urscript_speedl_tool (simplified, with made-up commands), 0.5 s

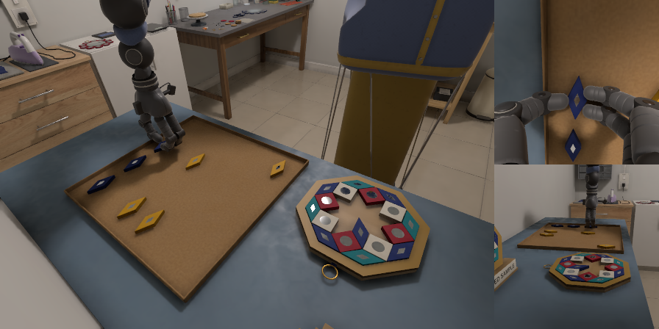R -269 448 643, -1 100 0, 80 1 -60, 20, tips 0 -23 159, 15 19 160, -15 20 160. Camera 461, -3 64 77, 100 5 0

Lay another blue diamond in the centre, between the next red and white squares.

speedl(in_tool([0.007, 0.074, -0.037, 0.00, 0.00, 0.15]), a=5)
rq_move(246)
set_thumb([0.000, -0.012, 0.006])
set_index([0.000, 0.007, 0.006])
set_middle([0.000, 0.009, 0.004])
